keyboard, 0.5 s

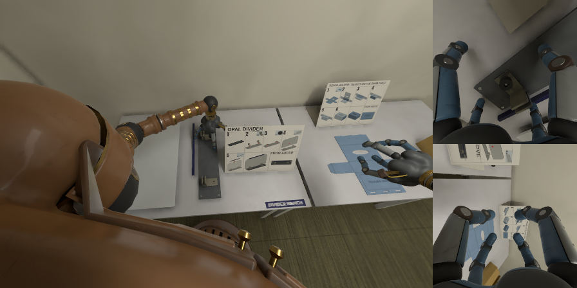R 633 570 323, -6 57 82, 68 -58 46, 65, tips 0 -42 179, 42 0 178, 0 42 179, -42 0 179. L -33 880 633, 0 100 0, 17 0 -98, 178, tips 0 104 181, 110 0 179, 0 -94 183, -110 0 179. Base. Head 26 57. Camera 922, 0 84 54, 100 0 0

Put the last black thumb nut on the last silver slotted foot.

L> r3 z18 thumb 0 -1 -1 index -2 0 0 middle 0 -5 -3 ring 2 0 0
